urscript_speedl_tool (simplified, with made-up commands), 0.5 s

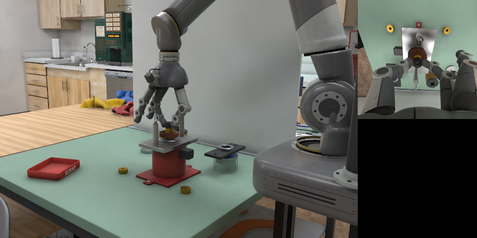R -27 243 1063, 0 100 0, -79 0 61, 18, tips 0 -22 175, 30 101 173, 0 20 178, -30 104 172. Camera 415, 0 22 98, 100 -1 0

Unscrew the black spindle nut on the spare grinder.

speedl(in_tool([0.000, 0.002, -0.001, -0.01, 0.00, -1.87]), a=5)
rq_move(250)
set_thumb([0.000, -0.024, 0.010])
set_index([0.000, 0.000, 0.001])
set_middle([0.000, 0.038, 0.018])
set_ring([0.000, -0.002, 0.002])
